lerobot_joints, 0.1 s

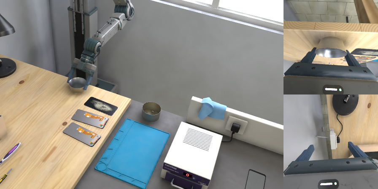R joints 48 0 68 0 -115 0, 724 -240 284, 0 0 -100, 0 100 0, 110. L joints -14 14 101 16 -45 -3, 491 314 31, 67 -6 -74, 8 100 -1, 88. Torso joints 919. Camera 1561 995 1060, -73 -23 -65, -37 92 9
{"right_j1.pos": 47.8, "right_j2.pos": 0.0, "right_j3.pos": 67.5, "right_j4.pos": -0.1, "right_j5.pos": -115.3, "right_j6.pos": 0.0, "right_grip.pos": 100, "left_j1.pos": -14.2, "left_j2.pos": 13.7, "left_j3.pos": 101.1, "left_j4.pos": 15.7, "left_j5.pos": -44.6, "left_j6.pos": -3.0, "left_grip.pos": 80, "t1.pos": 919.1}

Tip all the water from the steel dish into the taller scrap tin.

{"right_j1.pos": 47.8, "right_j2.pos": 0.0, "right_j3.pos": 67.5, "right_j4.pos": -0.1, "right_j5.pos": -115.3, "right_j6.pos": 0.0, "right_grip.pos": 100, "left_j1.pos": -14.2, "left_j2.pos": 13.8, "left_j3.pos": 101.1, "left_j4.pos": 15.7, "left_j5.pos": -44.6, "left_j6.pos": -3.0, "left_grip.pos": 71, "t1.pos": 919.1}
